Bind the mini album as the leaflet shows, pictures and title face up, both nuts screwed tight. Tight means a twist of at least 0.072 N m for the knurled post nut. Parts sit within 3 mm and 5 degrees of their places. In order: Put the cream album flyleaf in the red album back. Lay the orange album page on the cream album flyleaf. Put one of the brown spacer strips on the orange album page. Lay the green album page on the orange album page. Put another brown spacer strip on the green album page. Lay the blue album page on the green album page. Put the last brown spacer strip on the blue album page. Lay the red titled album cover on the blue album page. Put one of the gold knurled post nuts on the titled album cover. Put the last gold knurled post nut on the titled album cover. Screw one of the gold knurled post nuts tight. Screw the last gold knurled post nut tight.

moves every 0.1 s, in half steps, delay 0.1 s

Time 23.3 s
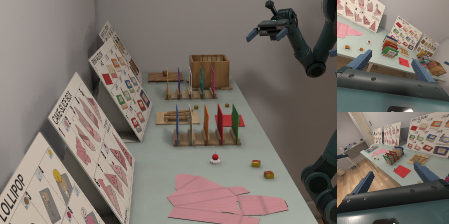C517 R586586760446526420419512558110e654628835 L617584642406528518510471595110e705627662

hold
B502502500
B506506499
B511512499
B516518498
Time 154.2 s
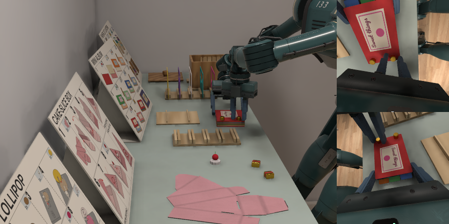C517 R553647726497567425400500503094e606596819 L559643701500600500598500478026e563577627

L500502500500378502500
L502500500502378502500
L500500500502378500500
L500500500502378500500
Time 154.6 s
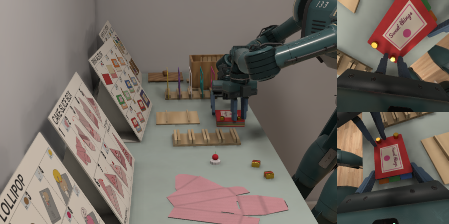C517 R553647726497567425400500503094e606596819 L559643701500600500578500563026e564582626

L500500500500378500500
L502500500500378502500
L500500500500378502500
L500500500500378502500
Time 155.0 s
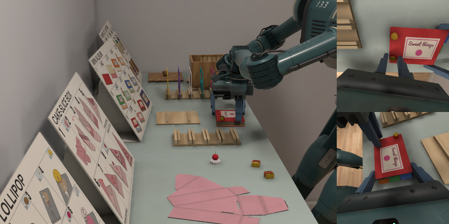C517 R553647726497567425400500503094e606596819 L559643701500600500510500599026e566586626

L500502500500378500500
L502502500502378500500
L502500500500384502500
L500500500500416502500e505514503
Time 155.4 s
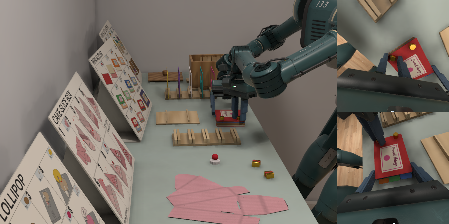C517 R553647726497567425400500503094e606596819 L559644701500600500429500570026e568593627

L500500500500452500474
L500500500500480500500
L500500500500494500500
hold
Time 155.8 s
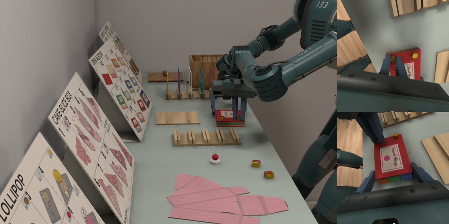C517 R553647726497567425400500503094e606596819 L559643701500600500410500544014e569595627

hold
hold
L500500500500546500500
L500500500500594500500
L500500500500614498500
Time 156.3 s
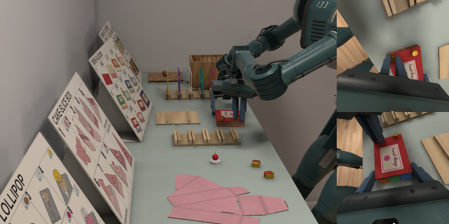C517 R553647726497567425400500503094e606596819 L559643701499600500430499571014e568592627

L500500500498614498500
L500500500498614500500
L500500500498614500500
L500500500498616500500
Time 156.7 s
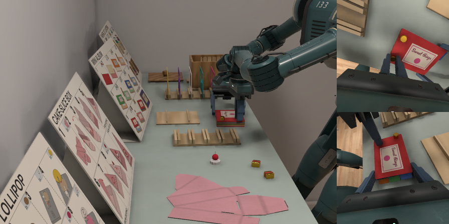C517 R553647726497567425400500503094e606596819 L559644701500600500507500600014e566586626

L500500500498614498500
L500500500498616498500
L500500500498616500500
L500500500500616500500
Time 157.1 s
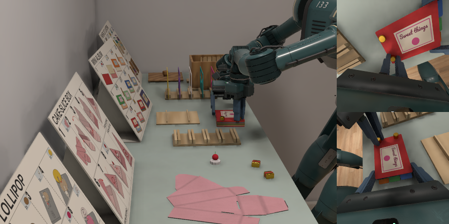C517 R553647726497567425400500503094e606596819 L559644701500600500579500561014e564581627

L500500500500614498500
L498500500498614498500
L498500500498614500500
L500500500500616500500
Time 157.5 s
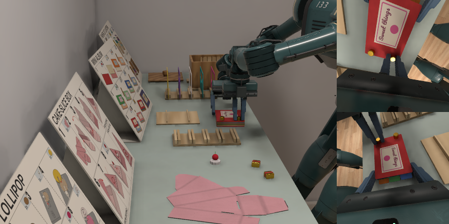C517 R553647726497567425400500504094e606596819 L559644701500600500600500492014e563578627

L500500500500616498500
L500500500498616498500
L500500500498616500500
L500500500498616500500
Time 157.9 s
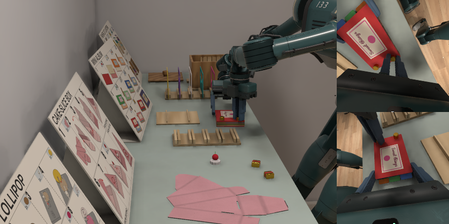C517 R553647726497567425400500504094e606596819 L559644701500600500560500420014e562574627

L500500500498610500500
L500500500498582500500
L500500500498550500500
L500500500498528500500
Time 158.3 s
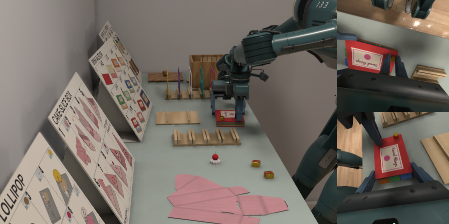C517 R553647726497567425400499504094e606596819 L559644701500600500494500400014e561571628

L500500500500516500500
L500500500500508500500
hold
hold
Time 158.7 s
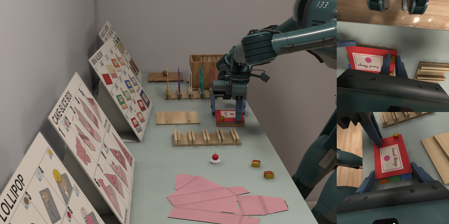C517 R553647726497567426400499504094e606596819 L559644701500600500486500401014e561570628

L500500500498526500500
L500500500498550500500
L500500500498552500500
L500500500500540500500
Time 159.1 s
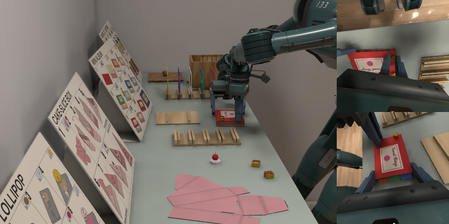C517 R553647726497567425400499504094e606596819 L559644701500600500461500408014e561569629

L500500500500526500500
L500500500500516500500
hold
hold
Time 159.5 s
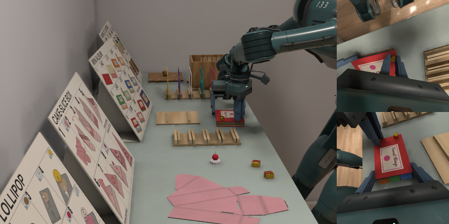C517 R553647726497567426400499504094e606596819 L559644701500600500449500414014e561569629

L500500500498528500500
L500500500498552500500
L500500500500552500500
L500500500500540500500
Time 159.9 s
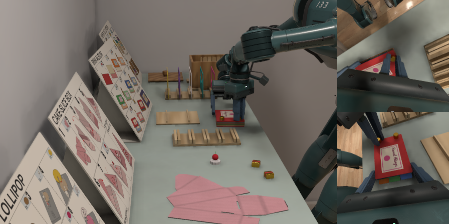C517 R553647726497567426400499504094e606596819 L559644701500600500428500431014e561568629

L500500500500526500500
L500500500500516500500
hold
hold
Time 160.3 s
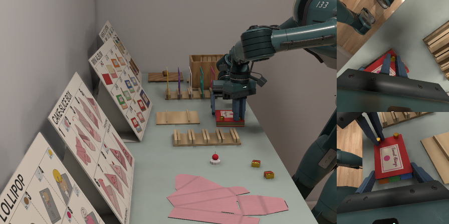C517 R553647726497567426400499504094e606596819 L559644701500600501420500441014e561568629

L500500500498500500512
hold
L500500500500500500500
hold
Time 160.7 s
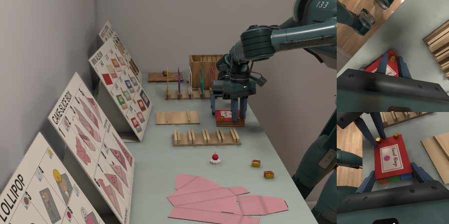C517 R553647726497567426400499504094e606596819 L559644701500600500419500441026e561568629

L500500500500494500500
L500496500500454500500
L500492500502412500500
L500488500502390502500
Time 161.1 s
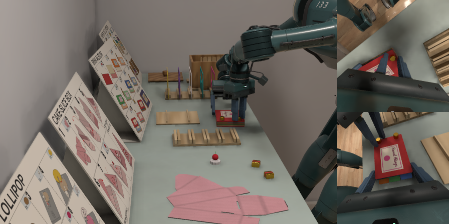C517 R553647726497567426400499503094e606596819 L559643701500600500442500418026e561568629

L500484500500386502500
L498482500500386500500
L496484499502386500500
L494490501502388500500e501500496
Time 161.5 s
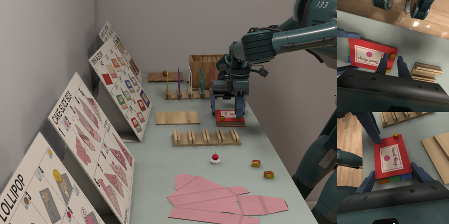C517 R553647726497567426400499503094e606596819 L558639701500600500522500403026e561570628

L490494500500388500500
L484496501500386500500
L481498502502386502500
L477500501502388502500
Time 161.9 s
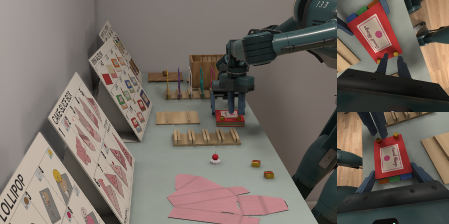C517 R553647726497567426400499503094e606596819 L556639701500600500581500442026e561570628

L475498501500388502500
L473498500500386500500
L475498503502386500500
L475500501502388502500
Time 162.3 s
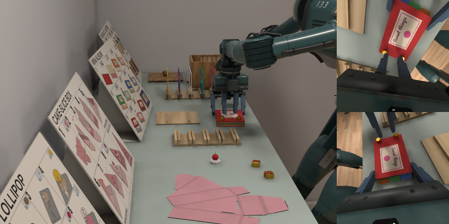C517 R553647726497567426400499503094e606596819 L550638702500600500595500532026e562574628

L477500501500388502500
L482500500500386502500
L484500499500386502500
L490504500502386500500
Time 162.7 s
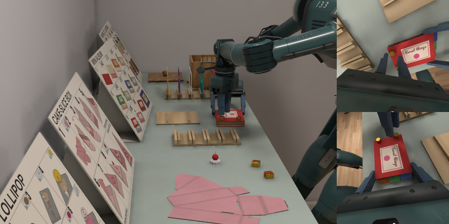C517 R553647726497567426400499503094e606596819 L546638702500600500540500591026e562576629

L494506501502388500500
L496512499500386502500
L500514500500386502500
L500516502500388502500
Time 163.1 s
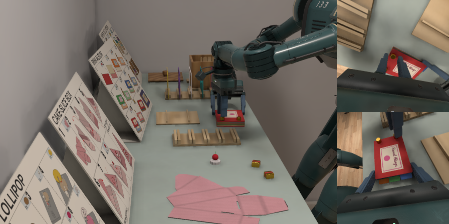C517 R553647726497567426400499503094e606596819 L545640702500600500459500591026e563581629

L500516500500388500500
L500512500502386500500e506518501
L500508500502394502500
L502502500500434502500
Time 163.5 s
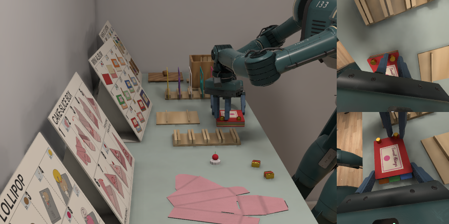C517 R553647726497567426400499503094e606596819 L545643702500600500409500541026e564585629

L502500500500476500500
hold
hold
L500500500500500500483
